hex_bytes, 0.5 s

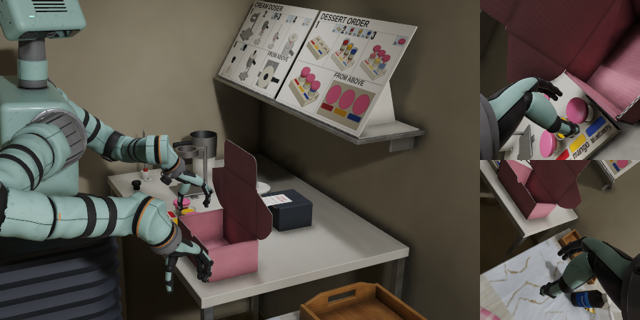R -103 630 1068, 0 100 0, 78 0 63, 64, tips 12 1 105, 18 77 105, 3 77 105. L -125 672 1553, -4 99 11, -93 0 -38, 61, tips 13 -3 105, 18 -76 105, 3 -76 105. Base. Camera 765, 0 33 94, 100 -1 0

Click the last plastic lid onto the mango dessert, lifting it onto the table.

8098007FE80080080035E800800800800800800800800800476610886823876AF63CA800800800800800800800800800800800800
